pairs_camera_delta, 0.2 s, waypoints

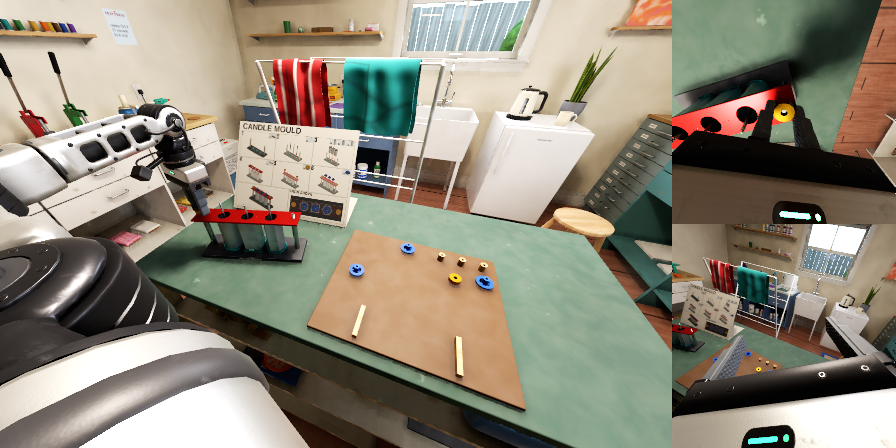R 354 -42 60, -1 -55 83, 91 -34 -22, 110. L -348 -41 583, 0 79 61, -83 -34 44, 26. Base. Head 41 38. Camera 461, 0 -79 -61

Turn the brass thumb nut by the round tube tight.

L: position x=+0 y=+0 z=+0 rotation rx=+0.0 ry=+5.3 rz=+4.1 grip=-26 | base forward=+0 left=+0 turn_left=+0.0 | head pan=-0.1 tilt=+0.0
